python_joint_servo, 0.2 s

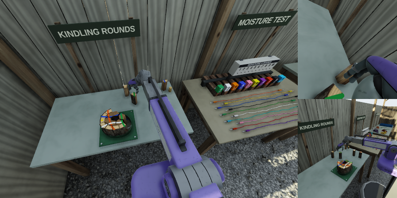R joints -5 87 134 26 -59 -47, 732 137 161, 0 0 -100, 73 69 0, 57, tips 15 12 122, 24 84 123, 6 84 123, -9 31 78, -18 32 70. Torso joints 699. Base. Head -12 50. Camera 32 155 874, 63 -14 -77, -21 -98 0
arm.servo_j([-0.080, 1.512, 0.134, 0.455, -1.033, -0.818])
arm.gripper.move(0.057)
arm.move_thumb(0.015, 0.012, 0.122)
arm.move_index(0.024, 0.084, 0.123)
arm.move_middle(0.006, 0.084, 0.123)
arm.move_ring(-0.009, 0.031, 0.078)
arm.move_little(-0.018, 0.032, 0.070)
torso.move(0.699)
base.move(0.000, 0.000, 0.000)
head.move(-0.211, 0.873)

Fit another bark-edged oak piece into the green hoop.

arm.servo_j([-0.084, 1.485, 0.133, 0.459, -1.008, -0.826])
arm.gripper.move(0.052)
arm.move_thumb(0.015, 0.016, 0.121)
arm.move_index(0.024, 0.082, 0.123)
arm.move_middle(0.006, 0.082, 0.123)
arm.move_ring(-0.009, 0.031, 0.077)
